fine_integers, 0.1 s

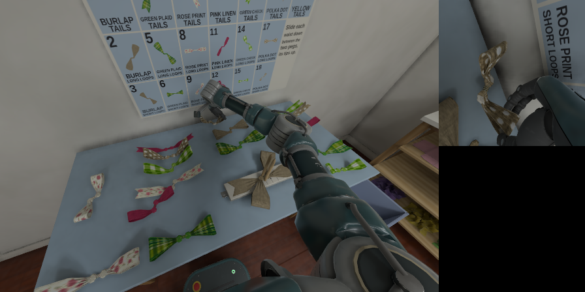R 738 -225 917, -3 -55 -84, 94 26 -21, 32, tips 15 20 124, 24 67 125, 7 68 126, -10 43 56, -22 41 51. Base. Head -17 49. Camera 130 -27 1408, 63 -19 -75, -30 -96 0
73836,-22526,91685,16008,22334,-6959,3247,1477,2044,12431,2388,6749,12545,681,6831,12564,-1017,4250,5612,-2180,4143,5105,0,0,0,-3008,8495

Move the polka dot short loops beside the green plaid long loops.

73822,-22520,91403,15997,22268,-6907,1800,1834,5041,11530,2194,5433,12159,543,5209,11961,-1065,4205,5657,-2126,4155,5172,1,-18,1,-3009,8500
